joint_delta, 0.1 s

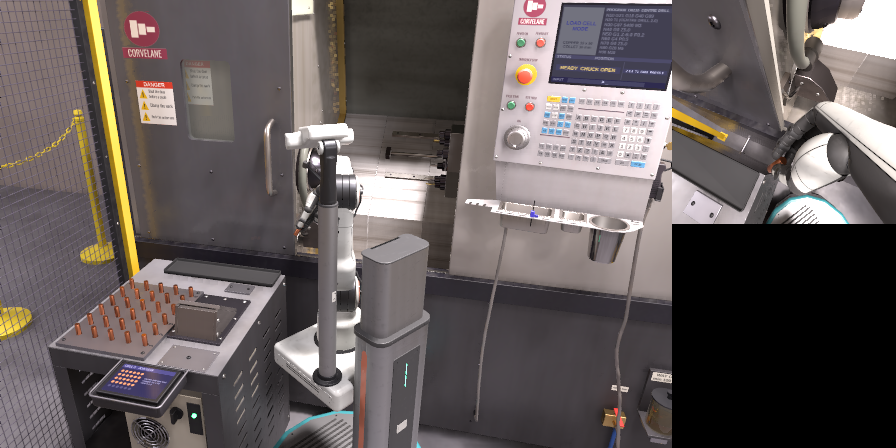R joints 40 -12 115 4 72 -5, 474 -168 1047, 12 61 -78, 60 -68 -43, 5, tips 22 53 176, 33 79 178, 9 79 178, -14 61 79, -31 60 72. Torso joints 411. Base. Camera -1005 972 1863, 68 -61 -40, -66 -75 1

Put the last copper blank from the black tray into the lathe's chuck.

R588538479605512397495t500512496i499494497m499493497r500500500l501500500 B500500500
